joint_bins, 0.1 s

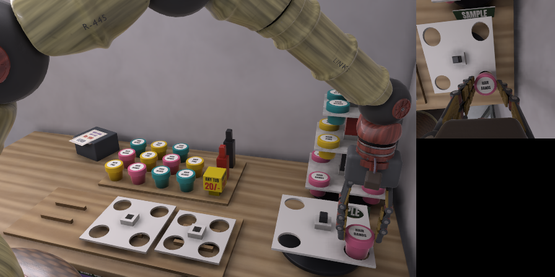R joints 45 35 25 68 0 52 -51, 528 -491 122, 0 0 -100, 10 -99 0, 56. Torso joints 259. Base. Camera -122 -487 618, 80 42 -43, 45 -89 -4

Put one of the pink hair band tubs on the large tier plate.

128 130 129 127 128 126 128 102 128 128 128 128
